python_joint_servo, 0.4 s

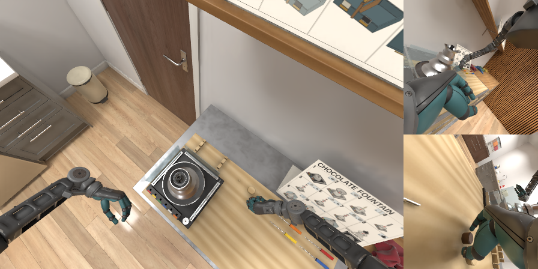R joints -18 49 -39 82 120 -32 -167, 230 -268 34, 50 18 -85, -35 94 0, 26, tips 15 18 124, 15 75 125, 6 43 74, -10 40 66. L joints 0 66 -46 87 130 -87 -56, 160 312 261, -89 -32 -34, -34 94 1, 14, tips 15 -32 124, 21 -61 125, 4 -61 125, -13 -61 122. Torso joints 646. Base. Head 0 68. Camera 217 0 984, 37 0 -93, 0 -100 0
right.servo_j([-0.308, 0.854, -0.686, 1.430, 2.102, -0.564, -2.906])
right.gripper.move(0.026)
right.move_thumb(0.015, 0.018, 0.124)
right.move_index(0.015, 0.075, 0.125)
right.move_middle(0.006, 0.043, 0.074)
right.move_ring(-0.010, 0.040, 0.066)
left.servo_j([-0.008, 1.145, -0.802, 1.522, 2.261, -1.523, -0.975])
left.gripper.move(0.014)
left.move_thumb(0.015, -0.032, 0.124)
left.move_index(0.021, -0.061, 0.125)
left.move_middle(0.004, -0.061, 0.125)
left.move_ring(-0.013, -0.061, 0.122)
torso.move(0.646)
base.move(0.000, 0.000, 0.000)
head.move(-0.002, 1.190)

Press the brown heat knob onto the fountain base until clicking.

right.servo_j([-0.308, 0.855, -0.687, 1.431, 2.102, -0.563, -2.906])
right.gripper.move(0.018)
right.move_thumb(0.015, 0.024, 0.124)
right.move_index(0.015, 0.069, 0.125)
right.move_middle(0.007, 0.043, 0.074)
head.move(-0.005, 1.190)
